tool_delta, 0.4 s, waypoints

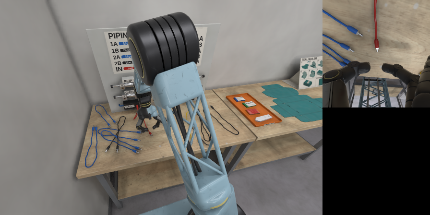R -67 666 578, 12 98 -15, 93 -6 36, 26, tips 0 -26 158, 30 125 157, 0 23 160, -30 122 159. Base. Head -16 40. Camera 750, 0 64 77, 100 0 0

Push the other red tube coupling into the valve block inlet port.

R534501524488494470503t500499500i500500500m500502500r500503497 B500500500
